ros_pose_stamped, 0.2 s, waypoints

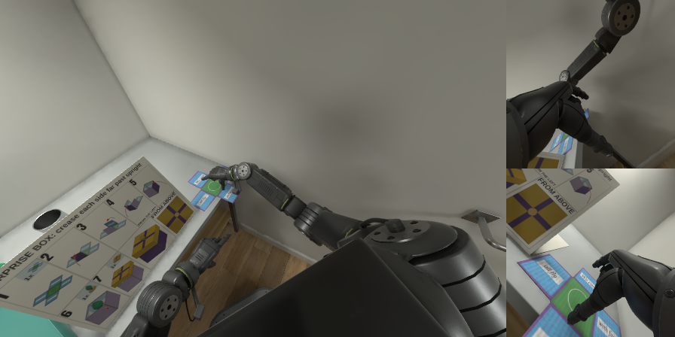R 601 -68 56, 27 31 -91, 59 69 41, 61, tips 14 -11 103, 13 89 104, 5 37 63, -8 34 56, -19 33 51. L 311 -14 94, 26 -40 -88, -47 75 -47, 61, tips 12 10 103, 13 -89 104, 5 -37 63, -8 -34 56, -18 -33 50. Base. Head -26 49. Camera 123 -34 666, 59 -29 -75, -44 -90 0
right_pose: {position: {x: 0.6015, y: -0.0685, z: 0.0564}, orientation: {x: 0.339, y: 0.917, z: 0.197, w: 0.076}}
right_gripper: {position: 0.0613}
right_thumb: {thumb_x: 0.0135, thumb_y: -0.0108, thumb_z: 0.1032}
right_index: {index_x: 0.0131, index_y: 0.0893, index_z: 0.1037}
right_middle: {middle_x: 0.0049, middle_y: 0.0369, middle_z: 0.0627}
right_ring: {ring_x: -0.0084, ring_y: 0.0336, ring_z: 0.0562}
right_little: {little_x: -0.0185, little_y: 0.0329, little_z: 0.0513}
left_pose: {position: {x: 0.3109, y: -0.0136, z: 0.0943}, orientation: {x: -0.268, y: 0.932, z: -0.235, w: 0.070}}
left_gripper: {position: 0.0605}
left_thumb: {thumb_x: 0.0124, thumb_y: 0.0103, thumb_z: 0.1032}
left_index: {index_x: 0.0127, index_y: -0.0886, index_z: 0.1038}
left_middle: {middle_x: 0.0053, middle_y: -0.0370, middle_z: 0.0627}
left_ring: {ring_x: -0.0084, ring_y: -0.0335, ring_z: 0.0557}
left_little: {little_x: -0.0183, little_y: -0.0327, little_z: 0.0499}
base: {forward: 0.0000, left: 0.0000, turn_left: 0.000}
head: {pan: -0.451, tilt: 0.849}

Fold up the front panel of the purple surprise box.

right_pose: {position: {x: 0.6020, y: -0.0672, z: 0.0565}, orientation: {x: 0.345, y: 0.915, z: 0.198, w: 0.073}}
right_gripper: {position: 0.0570}
right_thumb: {thumb_x: 0.0122, thumb_y: -0.0046, thumb_z: 0.1042}
right_index: {index_x: 0.0121, index_y: 0.0873, index_z: 0.1037}
right_middle: {middle_x: 0.0052, middle_y: 0.0365, middle_z: 0.0625}
right_ring: {ring_x: -0.0087, ring_y: 0.0337, ring_z: 0.0562}
right_little: {little_x: -0.0175, little_y: 0.0330, little_z: 0.0498}
left_pose: {position: {x: 0.3105, y: -0.0137, z: 0.0949}, orientation: {x: -0.271, y: 0.931, z: -0.235, w: 0.065}}
left_gripper: {position: 0.0555}
left_thumb: {thumb_x: 0.0124, thumb_y: 0.0043, thumb_z: 0.1042}
left_index: {index_x: 0.0127, index_y: -0.0836, index_z: 0.1048}
left_middle: {middle_x: 0.0053, middle_y: -0.0370, middle_z: 0.0626}
left_ring: {ring_x: -0.0085, ring_y: -0.0334, ring_z: 0.0554}
left_little: {little_x: -0.0181, little_y: -0.0324, little_z: 0.0505}
base: {forward: -0.0001, left: 0.0001, turn_left: 0.000}
head: {pan: -0.433, tilt: 0.843}
